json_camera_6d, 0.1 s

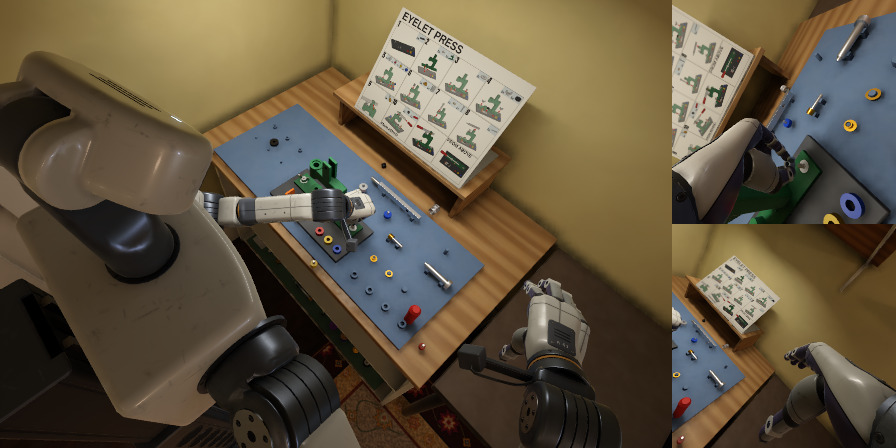R 288 151 581, 11 23 97, 45 -88 15, 96, tips 15 -12 123, 21 106 124, 4 106 125, -13 107 122, -28 104 102. L 54 -11 1031, -14 29 95, -90 37 -24, 3, tips 15 -34 124, 16 -58 125, 7 -45 63, -10 -43 56, -22 -42 51. Base. Camera 961, 5 -52 -86
{"right": {"position": [0.288, 0.151, 0.581], "rotation": [-0.884, -0.422, 0.202, 0.454, -0.878, 0.152], "gripper": 0.096, "thumb": [0.015, -0.012, 0.123], "index": [0.021, 0.106, 0.124], "middle": [0.004, 0.106, 0.125], "ring": [-0.013, 0.107, 0.122], "little": [-0.028, 0.104, 0.102]}, "left": {"position": [0.054, -0.011, 1.031], "rotation": [0.423, 0.882, -0.206, -0.896, 0.373, -0.243], "gripper": 0.003, "thumb": [0.015, -0.034, 0.124], "index": [0.016, -0.058, 0.125], "middle": [0.007, -0.045, 0.063], "ring": [-0.010, -0.043, 0.056], "little": [-0.022, -0.042, 0.051]}, "base": [0.000, 0.000, 0.000]}

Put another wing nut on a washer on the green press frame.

{"right": {"position": [0.288, 0.152, 0.581], "rotation": [-0.884, -0.422, 0.201, 0.454, -0.878, 0.151], "gripper": 0.096, "thumb": [0.015, -0.012, 0.123], "index": [0.021, 0.106, 0.124], "middle": [0.004, 0.106, 0.125], "ring": [-0.013, 0.107, 0.122], "little": [-0.028, 0.104, 0.102]}, "left": {"position": [0.053, -0.007, 1.041], "rotation": [0.419, 0.883, -0.211, -0.899, 0.370, -0.235], "gripper": 0.000, "thumb": [0.017, -0.046, 0.120], "index": [0.018, -0.046, 0.121], "middle": [0.007, -0.045, 0.063], "ring": [-0.010, -0.043, 0.056], "little": [-0.022, -0.042, 0.051]}, "base": [0.000, 0.000, 0.000]}
